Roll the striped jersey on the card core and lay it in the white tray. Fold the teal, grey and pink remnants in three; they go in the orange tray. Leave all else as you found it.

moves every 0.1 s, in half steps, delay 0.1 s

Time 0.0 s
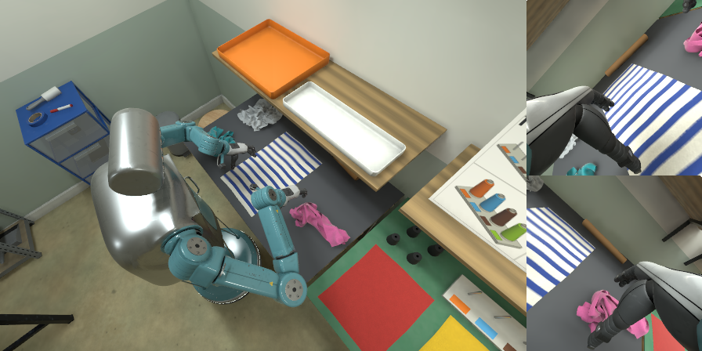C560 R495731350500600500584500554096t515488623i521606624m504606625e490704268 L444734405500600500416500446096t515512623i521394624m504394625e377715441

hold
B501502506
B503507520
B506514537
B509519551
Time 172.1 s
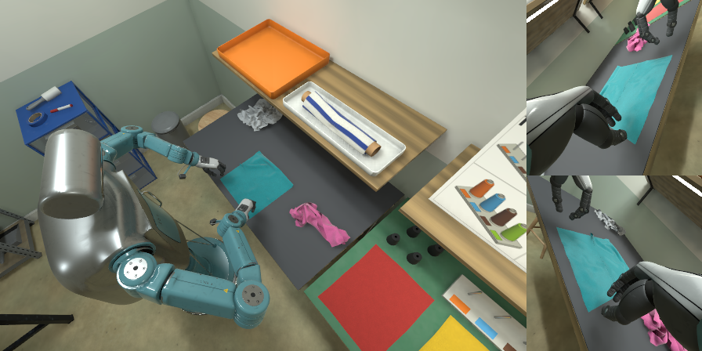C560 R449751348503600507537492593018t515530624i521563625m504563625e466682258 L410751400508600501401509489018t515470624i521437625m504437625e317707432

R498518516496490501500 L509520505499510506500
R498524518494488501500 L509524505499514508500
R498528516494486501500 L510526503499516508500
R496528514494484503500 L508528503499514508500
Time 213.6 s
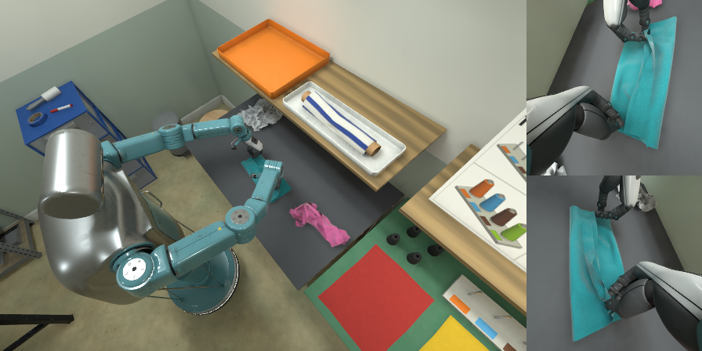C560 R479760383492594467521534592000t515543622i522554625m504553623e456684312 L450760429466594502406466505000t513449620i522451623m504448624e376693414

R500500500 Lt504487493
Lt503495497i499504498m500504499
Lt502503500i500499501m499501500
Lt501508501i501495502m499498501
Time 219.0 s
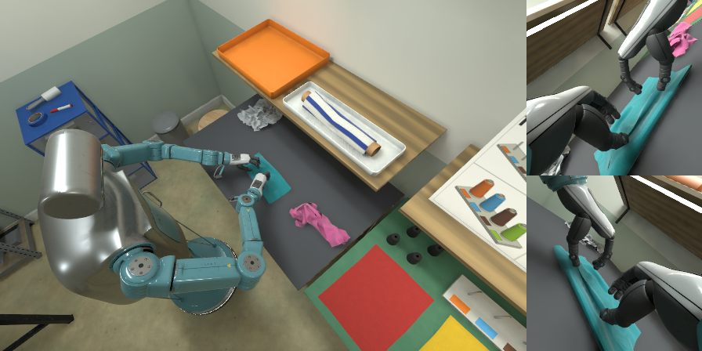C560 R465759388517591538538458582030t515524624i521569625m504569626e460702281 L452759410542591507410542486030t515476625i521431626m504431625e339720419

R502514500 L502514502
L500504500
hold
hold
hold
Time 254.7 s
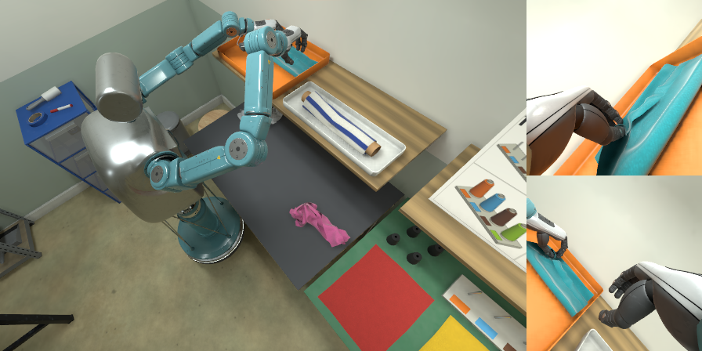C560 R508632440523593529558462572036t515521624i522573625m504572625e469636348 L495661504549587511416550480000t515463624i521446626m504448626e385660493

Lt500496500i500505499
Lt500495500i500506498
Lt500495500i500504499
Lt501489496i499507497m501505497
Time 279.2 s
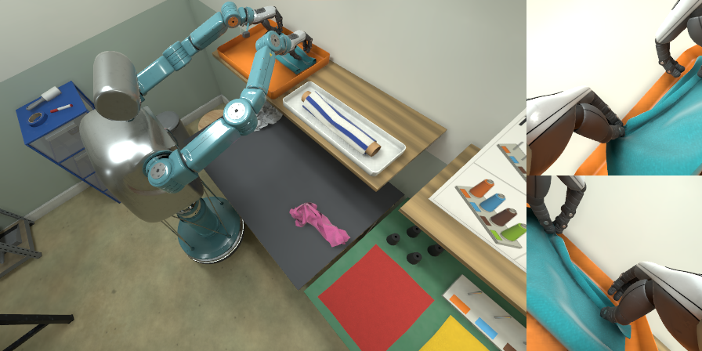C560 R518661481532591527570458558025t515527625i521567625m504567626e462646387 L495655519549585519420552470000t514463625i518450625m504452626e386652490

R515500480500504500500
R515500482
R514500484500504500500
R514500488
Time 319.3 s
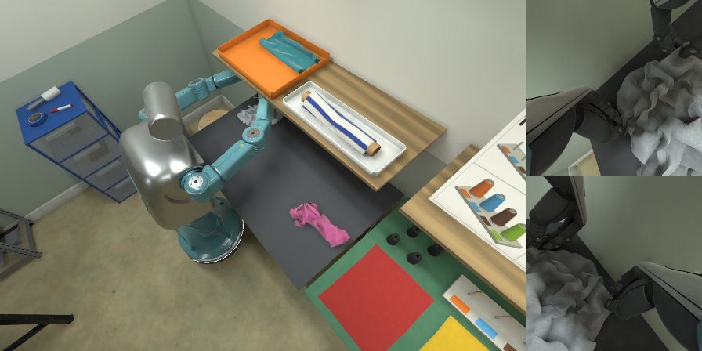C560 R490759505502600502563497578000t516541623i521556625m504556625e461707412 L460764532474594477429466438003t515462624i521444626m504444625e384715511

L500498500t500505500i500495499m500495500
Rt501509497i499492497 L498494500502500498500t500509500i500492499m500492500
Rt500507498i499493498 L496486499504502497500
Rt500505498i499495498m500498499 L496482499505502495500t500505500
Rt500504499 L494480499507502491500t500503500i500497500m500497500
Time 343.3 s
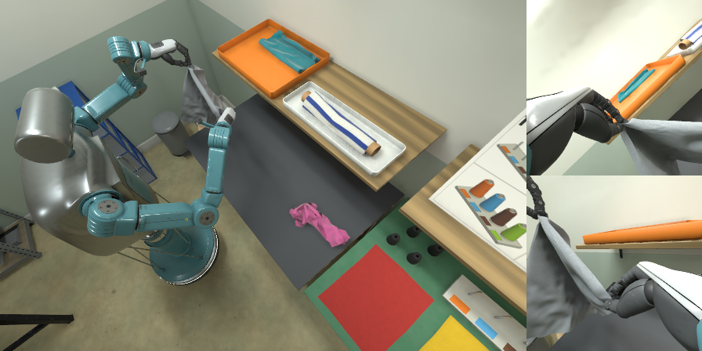C560 R427688432443558558566490575000t515541624i521555626m505555625e414708333 L404643462538589524424545453000t515456622i523444624m504447623e331666470

R479530534512494528500 L502494498500500498500
R479528538512494528500 L504494499
R479526538513494526500 L504494499502500498500
R477524535511496524500e480514517 L502494500502500498500
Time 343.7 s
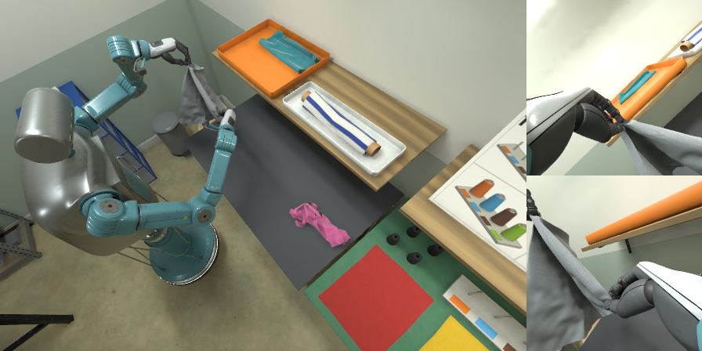C560 R422693439430540560564496577000t515541624i521555626m505555625e408713338 L405641462539589525425546453000t515456622i523444624m504447623e332665470

R479518534509496521500e489506509 L500494500
R482514526508496517500e495502505 L500496500500500498500
R487512518506498513500e495502505 L502498498
R494508511e498502502
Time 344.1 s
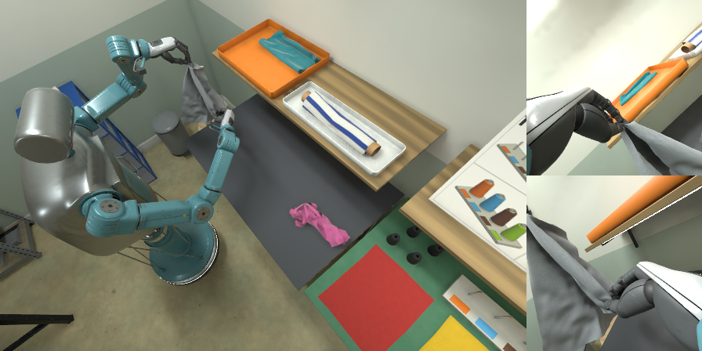C560 R418696445424527560562500579000t515541624i521555626m505555625e407714340 L405640462540588525425547453000t515456622i523444624m504447623e332665470

R497502504502500502500
hold
hold
hold
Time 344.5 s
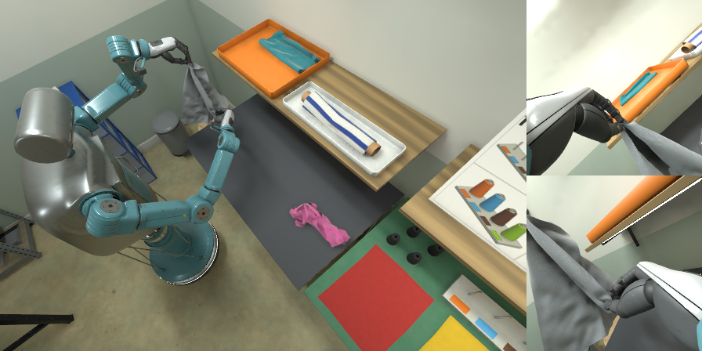C560 R418696446424526560562500579000t515541624i521555626m505555625e407714340 L405640462540588525425547453000t515456622i523444624m504447623e332665470

hold
hold
hold
hold
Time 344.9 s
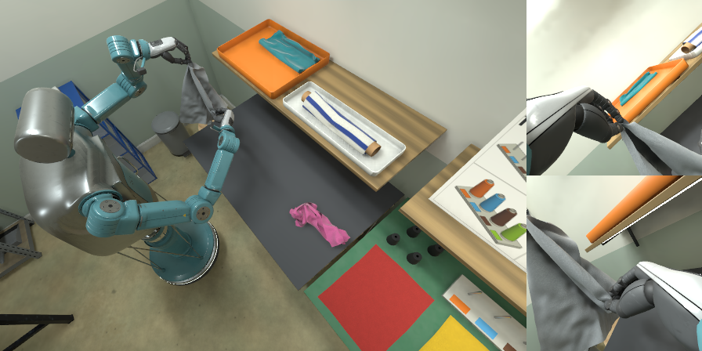C560 R418696446424526560562500579000t515541624i521555626m505555625e407714340 L405640462540588525425547453000t515456622i523444624m504447623e332665470

hold
hold
hold
hold
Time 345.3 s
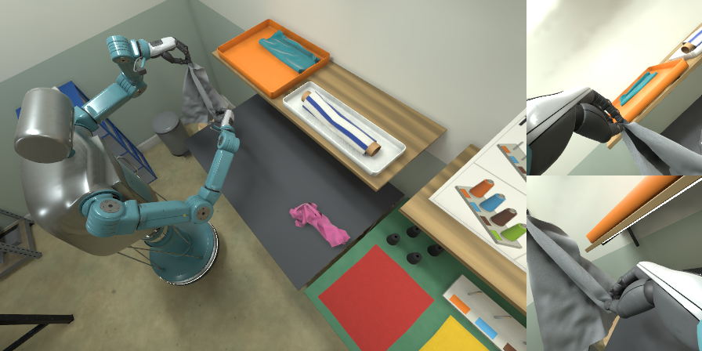C560 R418696446424526560562500579000t515541624i521555626m505555625e407714340 L405640462540588525425547453000t515456622i523444624m504447623e332665470

hold
hold
Rt503523489i499484492m500493496
Rt501507496i500496497m500502499
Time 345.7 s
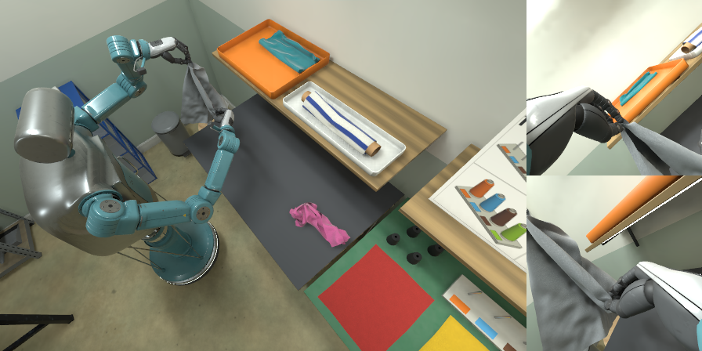C560 R418696446424526560562500579000t515541624i521555626m504555625e407714340 L405640462540588525425547453000t515456622i523444624m504447623e332665470

Rt500489500i500511500m500513500
Rt500482501i500516500m500516500
Rt500479502i500517501m500514501
Rt500488501i500509501m500506501
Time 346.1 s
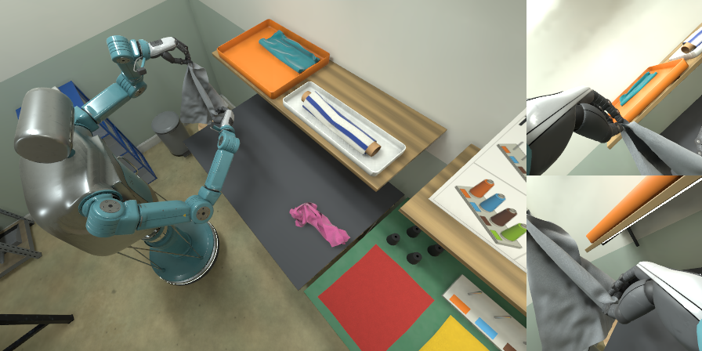C560 R418696446424526560562500579028t515526624i521569625m504570625e407714340 L405640462540588525425547453000t515456622i523444624m504447623e332665470

Rt500496500i500502500
hold
hold
hold
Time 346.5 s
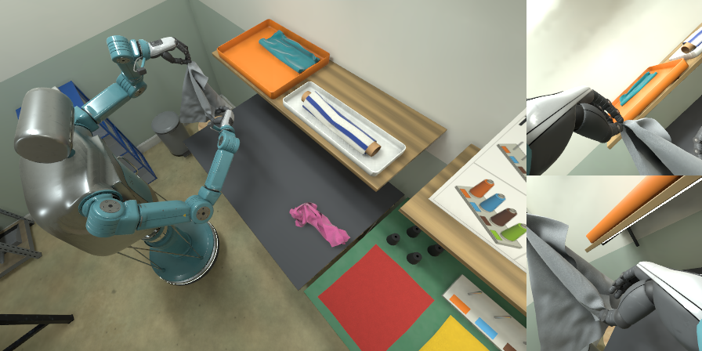C560 R418696446424526560562500579034t516522624i521571625m504571626e407714340 L405640462540588525425547453000t515456622i523444624m504447623e332664470

hold
hold
hold
hold
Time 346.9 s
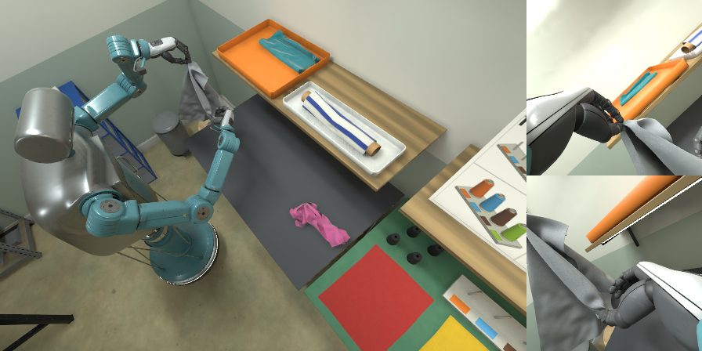C560 R418696446424526560562500579034t516522624i521571625m504571626e407714340 L405640462540588525425547453000t515456622i523444624m504447623e332665470

hold
hold
hold
hold
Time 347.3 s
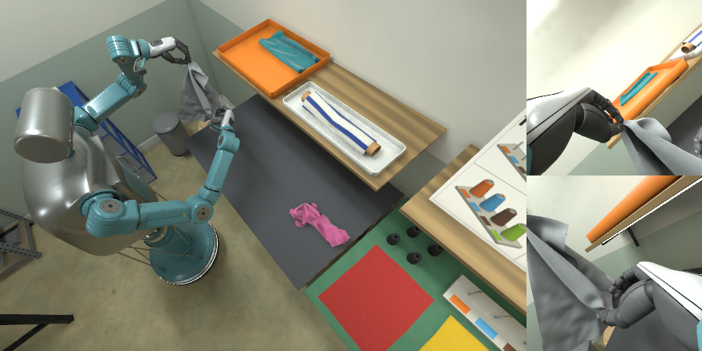C560 R418696446424526560562500579034t516522624i521571625m504571626e407714340 L405640462540588525425547453000t515456622i523444624m504447623e332665470

hold
hold
hold
hold
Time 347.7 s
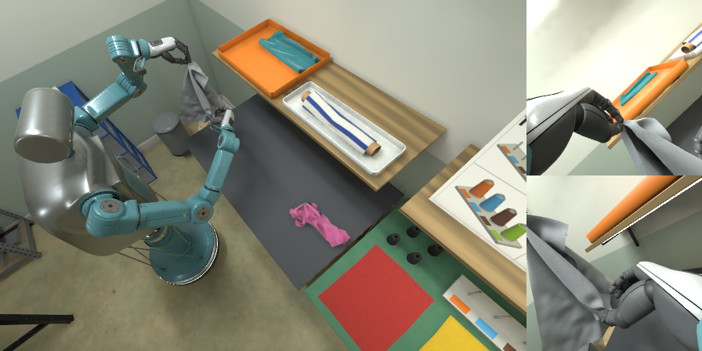C560 R418696446424526560562500579034t516522624i521571625m504571626e407714340 L405640462540588525425547453000t515456622i523444624m504447623e332665470

R505502495t500497500i500503500m500503499
R508502487
R513504480
R518506474m500501500 L500500500
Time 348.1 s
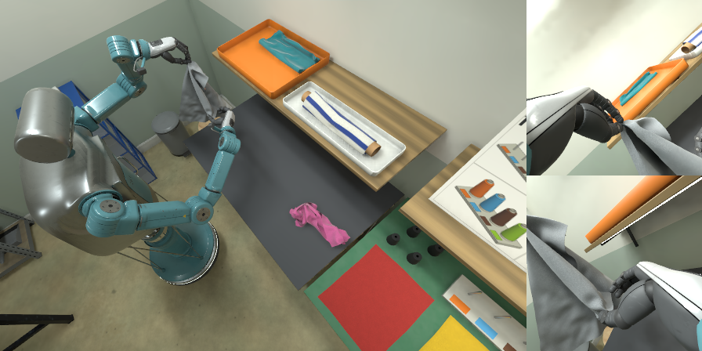C560 R420697443424526560562500579039t515520624i521574625m504574625e407715338 L405640462540588525425547453000t515456622i523444624m504447623e332665470

R520508468
R523508465
R525508463
R523508463
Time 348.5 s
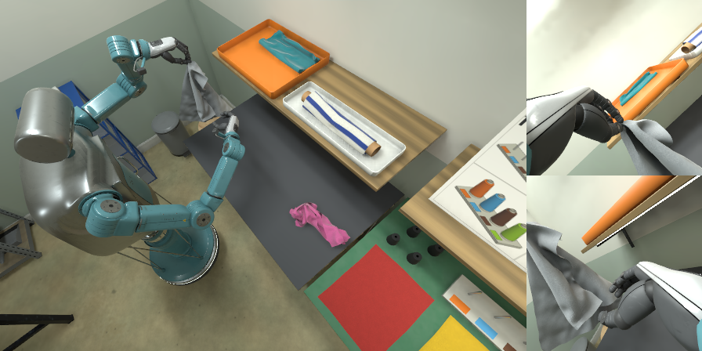C560 R424698436424526560562500579040t515519624i521574625m504574625e408716333 L405640462540588525425547453000t515456622i523444624m504447623e332665470

R523508463
R523508465
R523508467
R520506470
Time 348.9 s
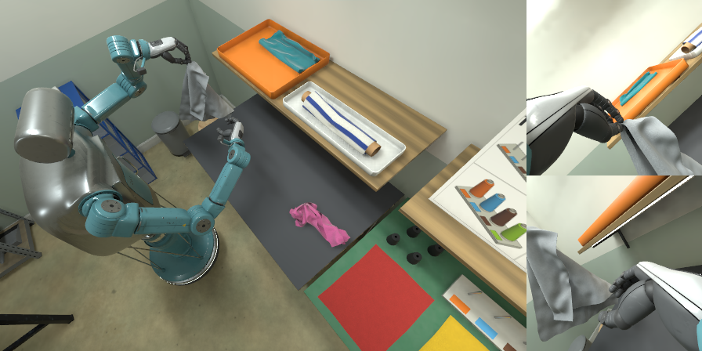C560 R430700429424526560562500579040t515519624i521574625m504574625e409716328 L405640462540588525425547453000t515456622i523444624m504447623e332665470

R515506478
R510504483
hold
hold
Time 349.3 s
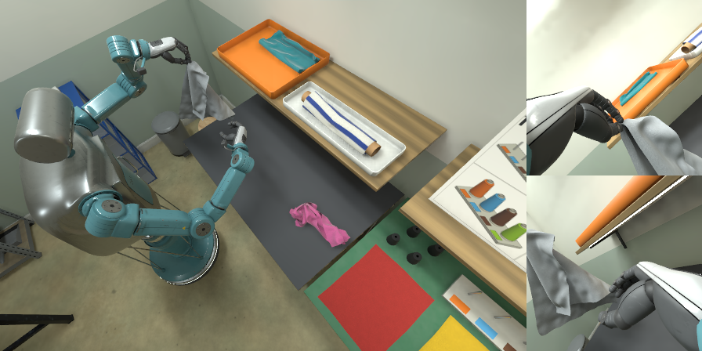C560 R432701425424526560562500579040t515519624i521574625m504574625e409716326 L405640462540588525425547453000t515456622i523444624m504447623e332665470

R500500500
hold
hold
hold
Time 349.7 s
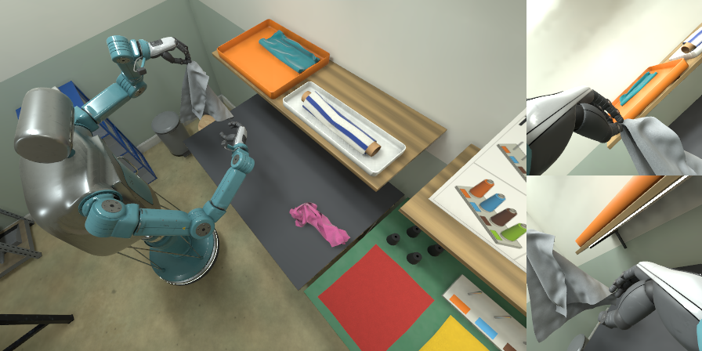C560 R432701425424526560562500579040t515519624i521574625m504574625e410716326 L405640462540588525425547453000t515456622i523444624m504447623e332665470

hold
hold
hold
hold
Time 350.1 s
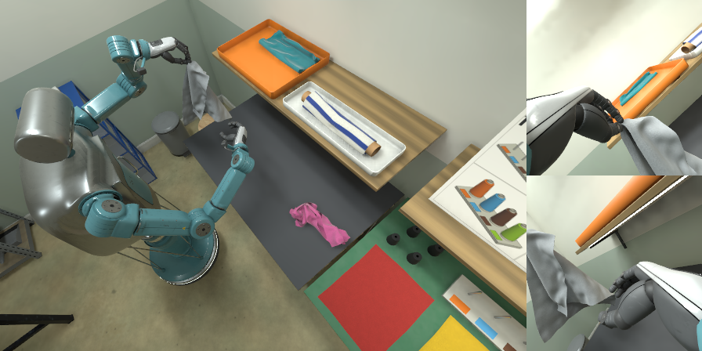C560 R432701425424526560562500579040t515519624i521574625m504574625e410716326 L405640462540588525425547453000t515456622i523444624m504447623e332665470

hold
hold
hold
hold
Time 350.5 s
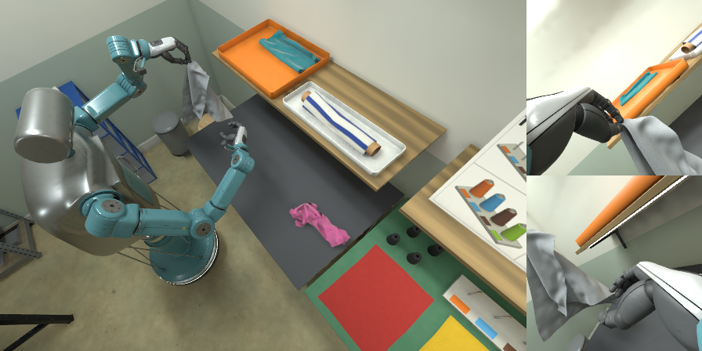C560 R432701425424526560562500579040t515519624i521574625m504574625e410716326 L405640462540588525425547453000t515456622i523444624m504447623e332665470

hold
hold
hold
hold
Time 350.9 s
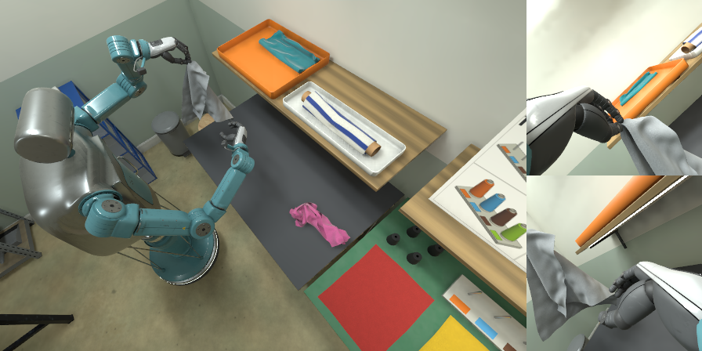C560 R432701425424526560562500579040t515519624i521574625m504574625e410716326 L405640462540588525425547453000t515456622i523444624m504447623e332665470

hold
hold
hold
R500500502500498500500 L502500500500504500500
R499502504500496502500 L504500501500508500500
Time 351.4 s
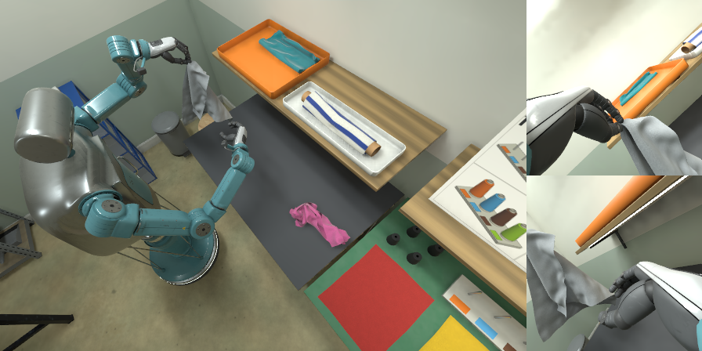C560 R432701425424526560562500579040t515519624i521574625m504574625e410716326 L405640462540588525425547453000t515456622i523444624m504447623e332665470

R499502508500496502500 L506500501500510498500
R497504508500494500500 L506500499500512498500
R497504510500492500500 L508500499500516500500
R499504510500492502500 L510500501500518500500
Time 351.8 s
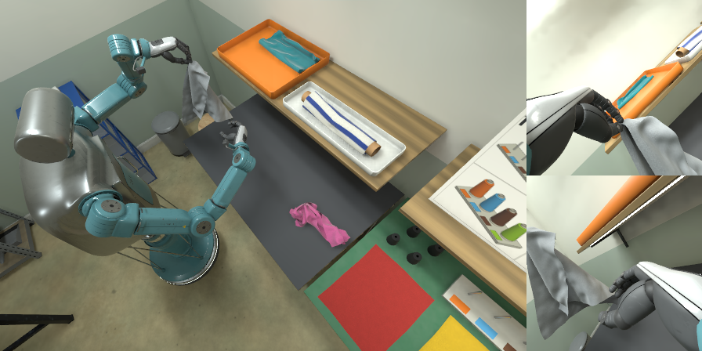C560 R431702426421525557558500581040t515519624i521574625m504574625e410715329 L407640462542588522422548460000t515456622i523444624m504447623e331666470

R498504512500492502500 L510500501500518500500
R496506512500492500500 L510500499500518500500
R496504512502492500500 L510500499500518500500
R499504510502492502500 L510500499500518500500
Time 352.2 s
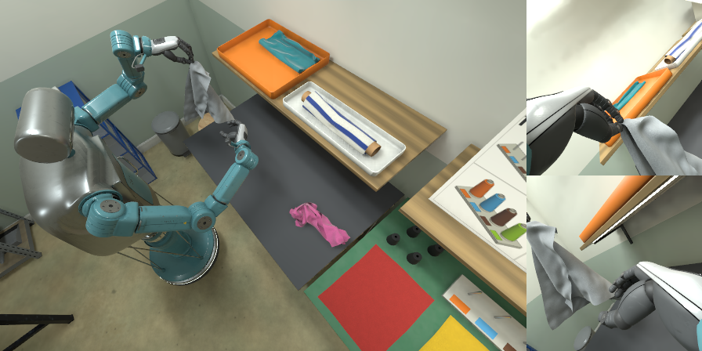C560 R431703429418524552553501585040t515519624i521574625m504574625e411713333 L409640461544588516417547471000t515456622i523445624m504447623e330667471

R498506512500492502500 L510500499500520500500
R498506512500492500500 L512500500500520500500
R496504512500492500500 L512500500500518500500
R496504512500492502500 L510500499500518500500
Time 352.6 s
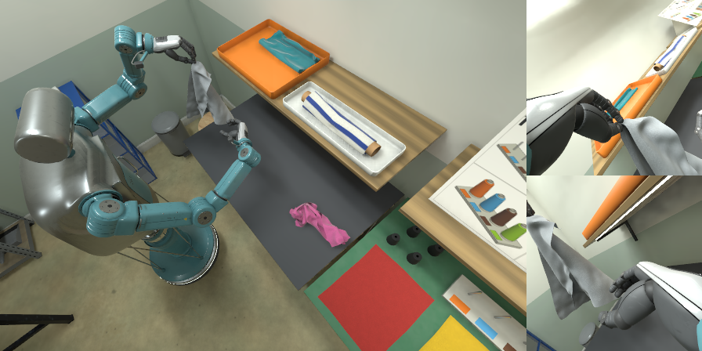C560 R430704431415523547548501588040t515519624i521574625m504574625e411710337 L411640461546588510414547483000t514456622i523445624m504447623e330668471

R498504512500492502500 L510500499500518500500
R498506512500492500500 L510500499500518500500
R499506510502492500500 L512500500500518500500
R497504510502492502500 L512500500500518500500
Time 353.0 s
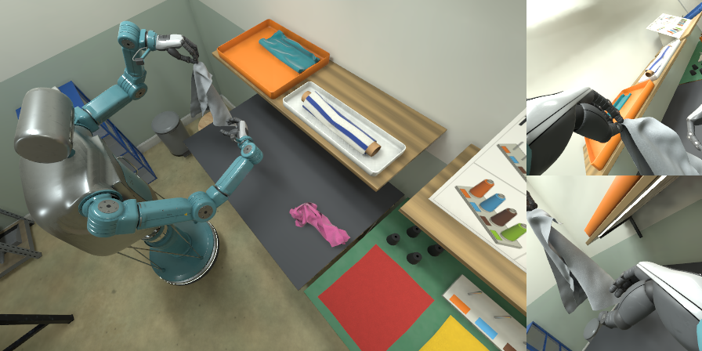C560 R429705433412523541543501590040t515519624i521574625m504574625e412707341 L414640461547588504412547494000t514456622i523445624m504447623e330668471

R498504512500492502500 L510500499500518498500
R498506512500492500500 L510500499500518498500
R496504512500494500500 L510500499498516500500
R497504510500494500500 L508498499498514500500
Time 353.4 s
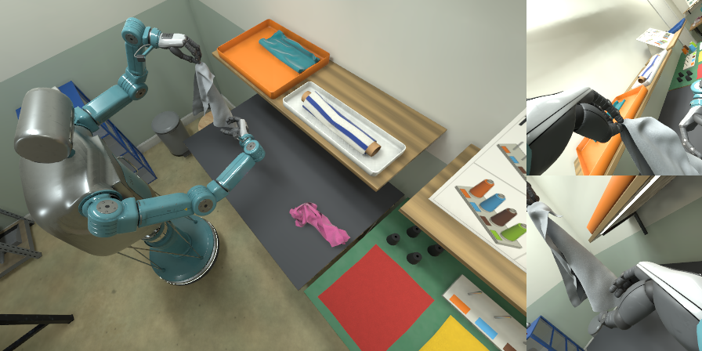C560 R429706435409521536537501593040t515519624i521574625m504574625e413703346 L416641461547588497412547506000t514456622i523445624m504447623e331668470

R499502506500494500500 L506500499500512500500
R499502504 L506500501500508500500
R499500504 L504500501500504500500
R500500502500500500500
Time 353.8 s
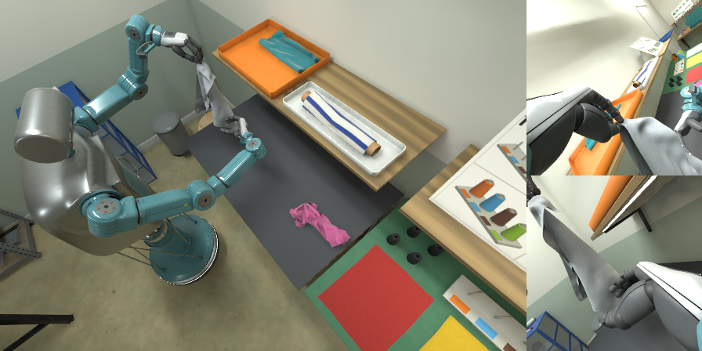C560 R428706436408521533534501594040t515519624i521574625m504574625e413701348 L417640460547588493413547512000t514456622i523445624m504447623e332667469

hold
hold
hold
hold
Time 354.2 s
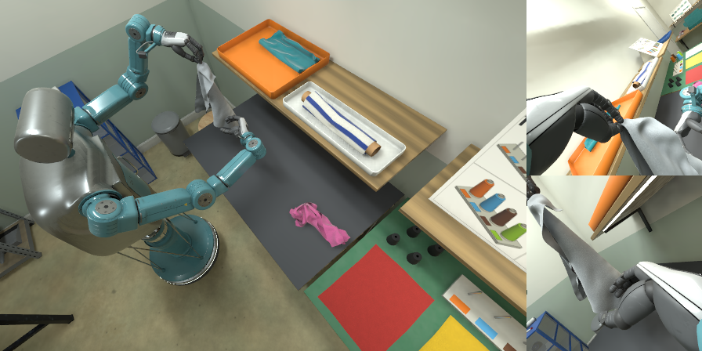C560 R428706437408521533534501594040t515519624i521574625m504574625e413701349 L417640460547588494413547512000t514456622i523445624m504447623e332667469

hold
R502500500
hold
R500500500
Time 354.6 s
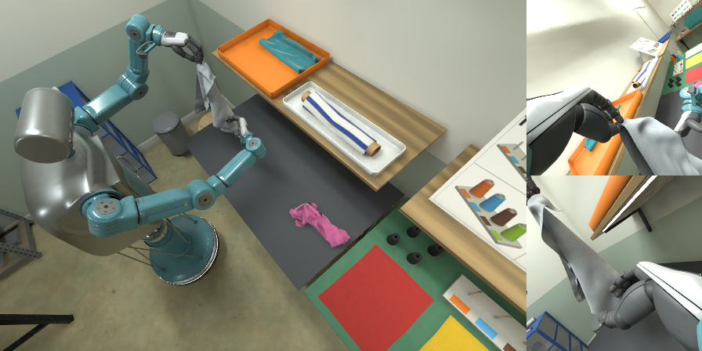C560 R429706437408521533534501594040t515519624i521574625m504574625e413700349 L417640460547588494413547512000t514456622i523445624m504447623e332667469

hold
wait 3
R501500496 L498500498500498500500
R499500492500502500500 L498500498500494500500
R500502486502506502500 L501500496500488500500
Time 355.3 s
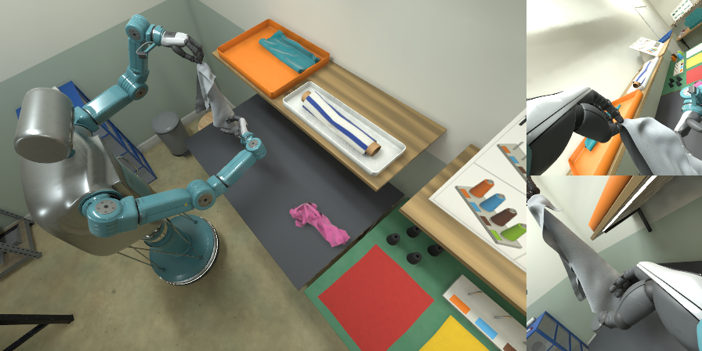C560 R428706436408521534535501594040t515519624i521574625m504574625e413702348 L417641460547588494413547511000t514456622i523445624m504447623e332667470

R500502482502508502500 L499500494500484500500
R501502480502508502500 L499500494500480500500
R499502480500510500500 L499500494500480500500
R499502478500510500500 L499500494500480500500
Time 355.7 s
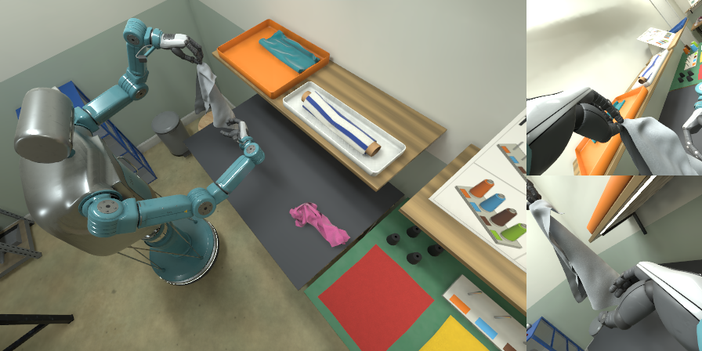C560 R429706432411520540541500591040t515519624i521574625m504574625e411708341 L417641459547588501412547499000t514456622i523445624m504447623e332668469

R499502478502510502500 L499498492500478500500
R499502478502508502500 L499500492502478500500
R499504478502508502500 L499500492500478500500
R499504478502508502500 L499500492500478500500
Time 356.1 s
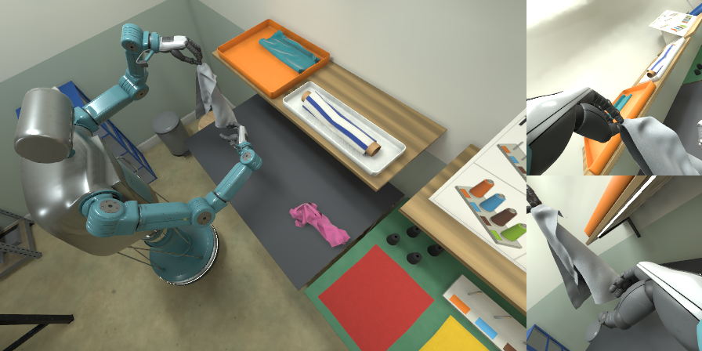C560 R429707427413519546547500588040t515519624i521574625m504574625e409714334 L417641458547588508413547485000t514455622i523445624m504447623e333667468

R499502478502510502500 L501500492500478500500
R499502476500510502500 L501500492500478500500
R499502478500510500500 L499498494500478500500
R499502478502508500500 L499500494500480500500e507482495
